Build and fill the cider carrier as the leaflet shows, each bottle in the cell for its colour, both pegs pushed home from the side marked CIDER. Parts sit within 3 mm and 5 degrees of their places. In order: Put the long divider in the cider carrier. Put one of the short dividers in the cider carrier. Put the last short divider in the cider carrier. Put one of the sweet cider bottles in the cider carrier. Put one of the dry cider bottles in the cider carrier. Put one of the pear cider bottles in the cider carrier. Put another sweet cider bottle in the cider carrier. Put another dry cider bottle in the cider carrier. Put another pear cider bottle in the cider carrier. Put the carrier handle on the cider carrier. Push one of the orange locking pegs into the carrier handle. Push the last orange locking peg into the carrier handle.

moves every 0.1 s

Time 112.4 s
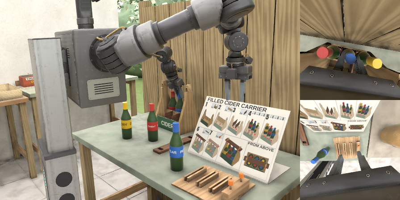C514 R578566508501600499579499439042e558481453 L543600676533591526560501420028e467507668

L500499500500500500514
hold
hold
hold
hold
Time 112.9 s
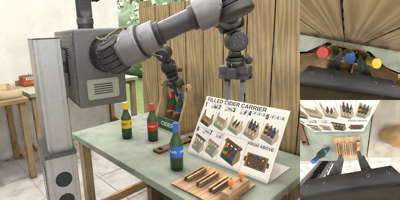C514 R578566508501600499579499439042e558481453 L543599676533591526560501420042e467506668

L500493500
L499482499499500500500
L495472493499500501500
L488470485498499503500
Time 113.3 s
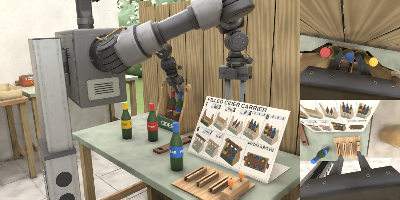C514 R578567508501600499579499439042e558481453 L543594676533591525560500420042e466503669

L478478472496498505500
L469490460494498507507
L463499452493498509500e496489500
L461503450493497509512e500492498
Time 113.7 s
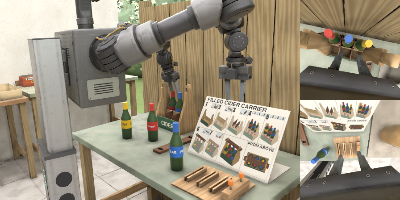C514 R578566508501600499579499439042e558481453 L532588662525595520562500421049e463497669

L462502450493497509500e502493497
L461502450492497509504e501495498
L461501449492497509500e503495497
L460502450492497509500e504498497
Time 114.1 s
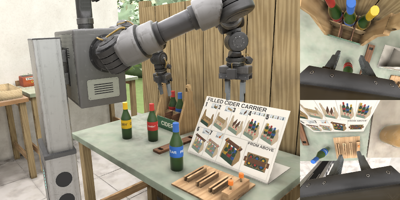C514 R578566508501600499579499439042e558481453 L517589644514598512565500424058e463495668

L461502450492498509500e506497495
L461502450492498509500e507500495
L467501457493498508500e507502496
L472501465494498506500e506501496
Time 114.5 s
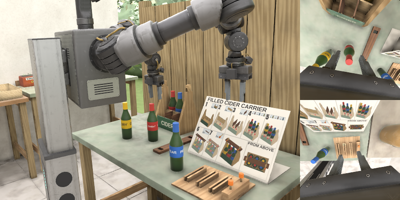C514 R578566508501600499579499439042e558481453 L503589626503600503567500426058e466494667

L482501480496499504500e503501498
L491501490
hold
hold
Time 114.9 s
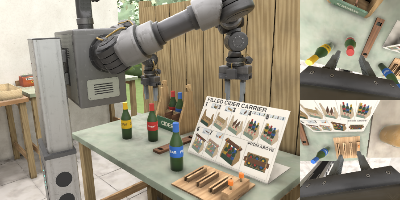C514 R578566508501600499579499439042e558481453 L498590621500600500568500427058e467494666

hold
L500500500
hold
L500501500
L501501500
hold
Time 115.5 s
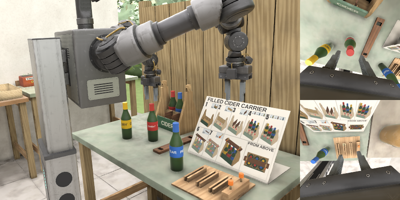C514 R578566508501600499579499439042e558481453 L498590621500600500568500427058e467495666

hold
hold
L499507500
L499514500
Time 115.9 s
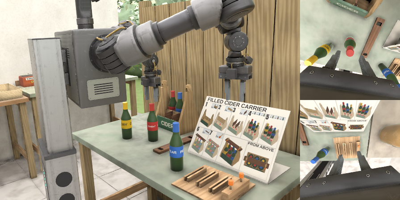C514 R578566508501600499579499439042e558481453 L498591621500600500568500426058e467495666

L499521500
L500522500
L500522500
L500519500
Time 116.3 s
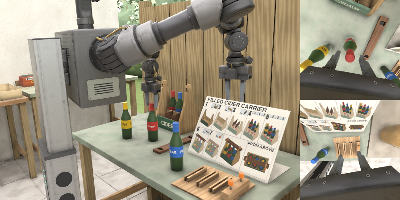C514 R578566508501600499579499439042e558481453 L498600621500600500568500426058e469502666

L500512500
hold
L500500500
L500499500500499500460
L500499500500499500460
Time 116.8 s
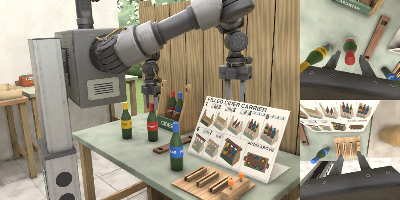C514 R578566508501600499579499439042e558481453 L498602621500600500568500427058e469504666

L500500500500500500460
L500500500500500500460
L499500500500500500467
hold
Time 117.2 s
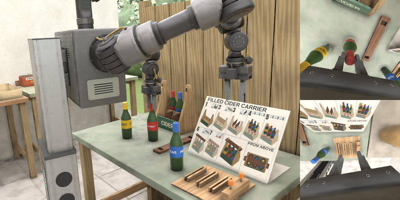C514 R578566508501600499579499439042e558481453 L498602621500600500568500427028e469504666

hold
hold
L500491500
L501481502
L508471513500501500500e491475501
